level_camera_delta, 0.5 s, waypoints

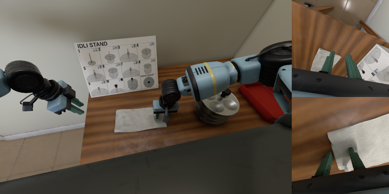R 86 544 278, -4 100 0, -100 -4 -9, 43. L -280 418 251, 24 97 10, -35 -1 94, 30. Base. Camera 562, 0 80 60, 100 0 0

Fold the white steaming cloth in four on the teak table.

R500509500 L500500500 B500500500
